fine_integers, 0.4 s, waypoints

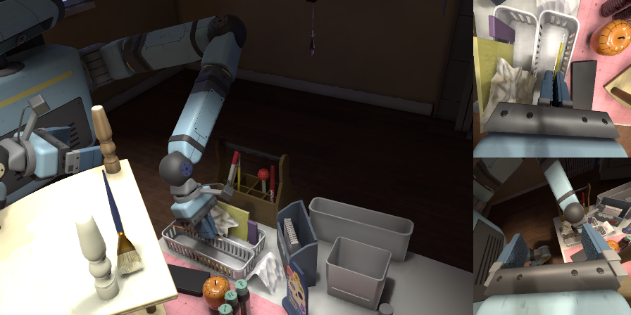R 425 -92 384, 10 94 -32, 99 -13 -8, 94. L 577 71 96, 38 1 -93, 1 -100 0, 5. Camera 1087 -511 807, -48 68 -55, 84 54 -7
42514,-9160,38408,-15749,-13030,-10488,9400,57652,7124,9631,-30780,-200,-6025,480

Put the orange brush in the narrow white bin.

42519,-9152,38407,-15750,-13032,-10490,9400,63506,11251,19962,-30309,-407,-7988,21
